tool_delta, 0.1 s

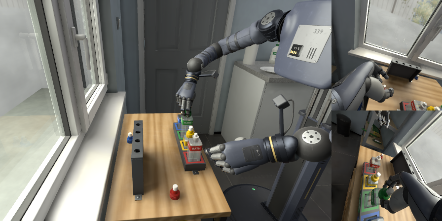R 115 392 794, 1 100 0, -43 0 -90, 27, tips 15 25 124, 24 67 125, 6 67 125, -10 42 57, -22 41 51. L 148 328 434, -36 57 74, 90 0 44, 16, tips 15 -25 124, 15 -69 125, 6 -43 74, -10 -40 66, -22 -39 60. Camera 556, 2 44 90, 100 -3 0

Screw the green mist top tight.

R500500502500499548485t504520494i499492497m500490497r499501499l501500500 L500500500500500500499t500500500i500501500m500500500r500500500l501500499
